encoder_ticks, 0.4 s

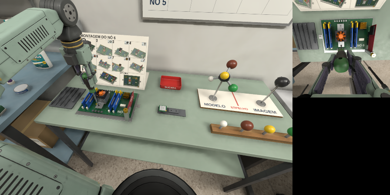R joints -89 112 78 91 67 101 -4, 618 320 196, 0 0 -100, -5 -100 0, 32. Torso joints 598. Base. Head 9 46. Camera 236 12 529, 69 10 -72, 15 -99 0
1035,3328,2933,3088,2811,3194,1999,32,598,0,0,2048,2146,2569

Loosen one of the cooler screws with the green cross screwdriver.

1038,3320,2933,3088,2815,3195,1393,23,599,0,0,2048,2146,2569
